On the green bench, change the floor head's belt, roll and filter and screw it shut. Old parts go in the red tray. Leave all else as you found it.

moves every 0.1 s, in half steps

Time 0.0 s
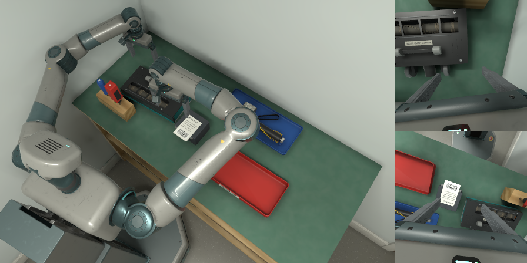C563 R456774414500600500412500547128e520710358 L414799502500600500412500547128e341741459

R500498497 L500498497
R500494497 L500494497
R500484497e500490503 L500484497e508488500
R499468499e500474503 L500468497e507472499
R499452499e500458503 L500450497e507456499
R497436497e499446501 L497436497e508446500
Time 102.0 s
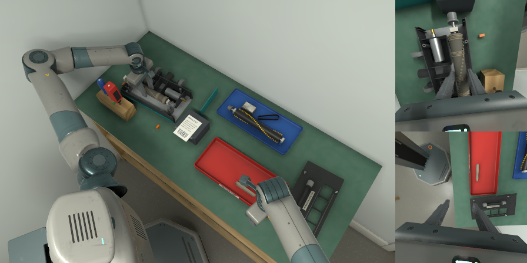C563 R535760301500600500576500565072e552674220 L422798453500600500442500418041e351700416

L586442422500572500500
L606462405500588500500
L616482395500598500500
L619492393500602500500
L620496391500602500500
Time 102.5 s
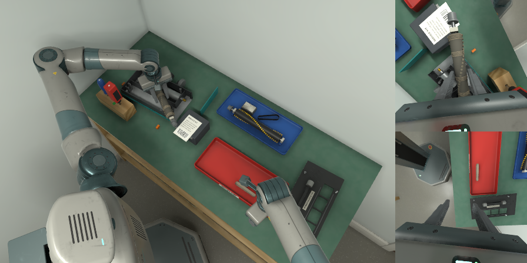C563 R535760301500600500576500565072e552674220 L443790436500600501407500464041e360704422

L620496391500602500500
L622496390500602500500
L622496390500602500500
L620496388500602500500e647564536
L620496391500602500500e655558527
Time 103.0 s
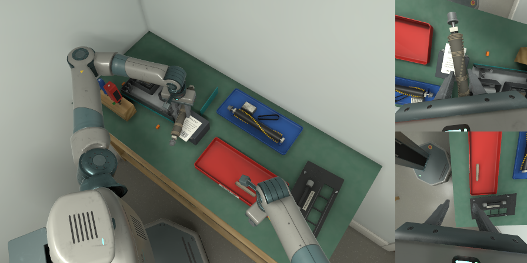C563 R535760301500600500576500565072e552674220 L465790417500600501404500528041e384717431

L620496391500602500500
L620496391500602500500
L622496390499602499500
L622496390499602499500
L619496390500602500500
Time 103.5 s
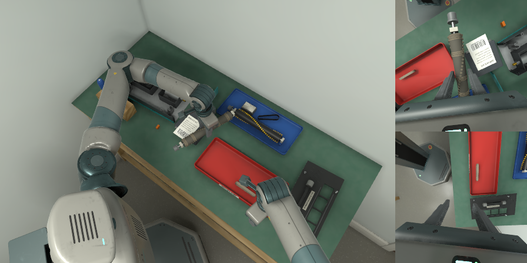C563 R535760301500600500576500565072e552674220 L492790393500600500452500588041e417727433

L619496390500602500500
L619496390500602500500e672520453
L620498391500602500500e662516445
L620502391500602497500e658508435
L614514394500598497500
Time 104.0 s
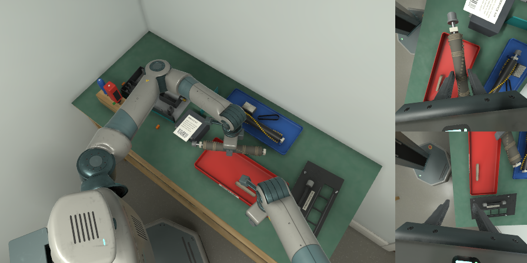C563 R535760301500600500576500565072e552674220 L516791372499600500522500598041e451732424

L596536412500582497500
L572558433499562499500
L541562459499536499500
L517554480
L504534493500506497500
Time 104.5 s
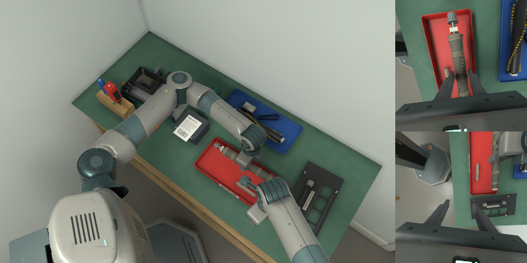C563 R535760301500600500576500565072e552674220 L531801359499600500559500580041e466737414

L499516499
hold
hold
hold
hold
L497506500
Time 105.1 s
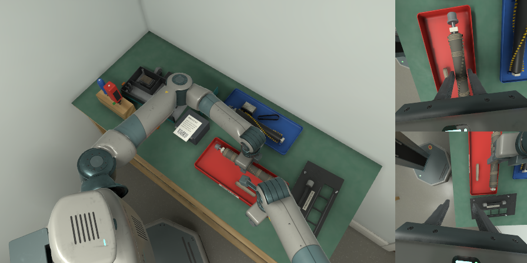C563 R535760301500600500576500565072e552674220 L531803359500600500560500580041e466738414

L496516501501500501500
L494522503
L494522503
L496526501500502500500
L497536500
